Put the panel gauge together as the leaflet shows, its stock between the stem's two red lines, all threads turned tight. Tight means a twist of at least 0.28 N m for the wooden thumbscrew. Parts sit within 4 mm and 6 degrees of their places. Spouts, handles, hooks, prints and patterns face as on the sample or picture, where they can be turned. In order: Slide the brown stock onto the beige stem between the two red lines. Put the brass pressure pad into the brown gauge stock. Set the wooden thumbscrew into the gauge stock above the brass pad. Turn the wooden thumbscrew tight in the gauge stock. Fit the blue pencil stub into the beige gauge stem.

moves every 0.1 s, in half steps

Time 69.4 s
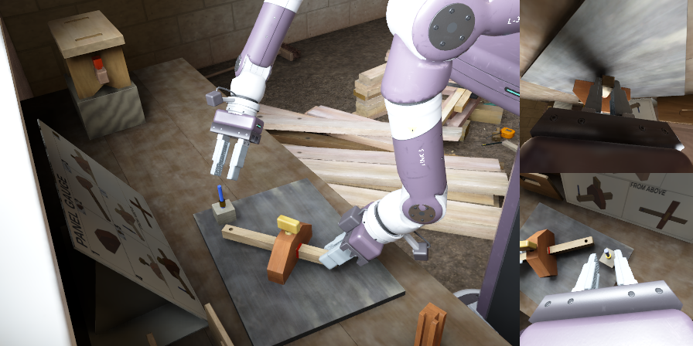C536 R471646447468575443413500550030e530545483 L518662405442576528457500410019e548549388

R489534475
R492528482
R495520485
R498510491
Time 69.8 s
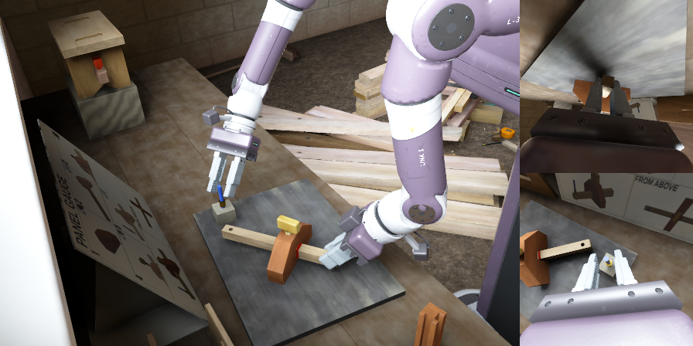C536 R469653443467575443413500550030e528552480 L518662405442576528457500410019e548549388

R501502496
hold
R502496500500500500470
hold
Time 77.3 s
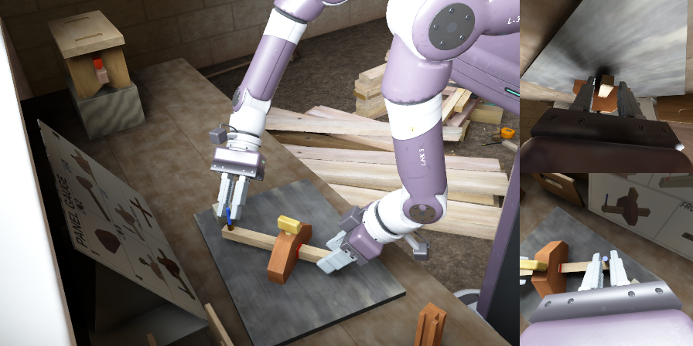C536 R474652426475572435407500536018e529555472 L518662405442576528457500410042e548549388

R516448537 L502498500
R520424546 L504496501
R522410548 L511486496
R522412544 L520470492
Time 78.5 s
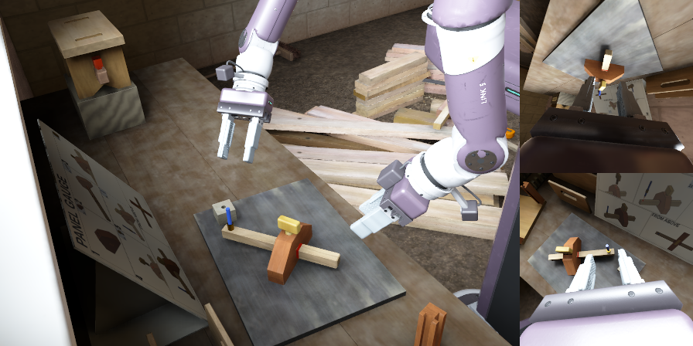C536 R480629439475572435407500536043e535531481 L532636399442576527457500410042e558523380

hold
hold
hold
hold
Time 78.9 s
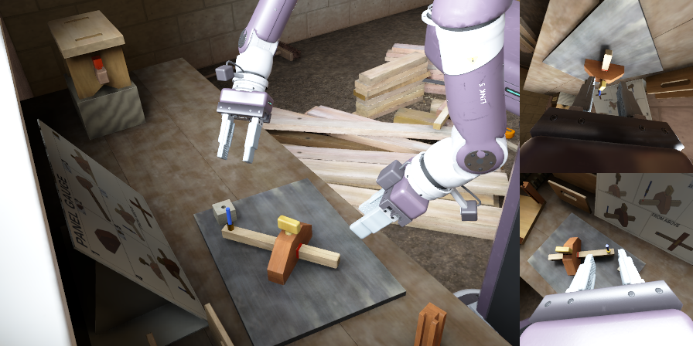C536 R480629439475572435407500536043e535531481 L532636399442576527457500410042e558523380

hold
hold
hold
hold
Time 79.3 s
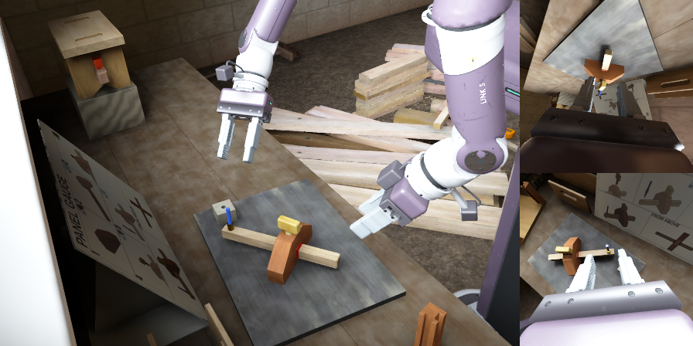C536 R480629439475572435407500536043e535531481 L532636399442576528457500410042e558523380

done
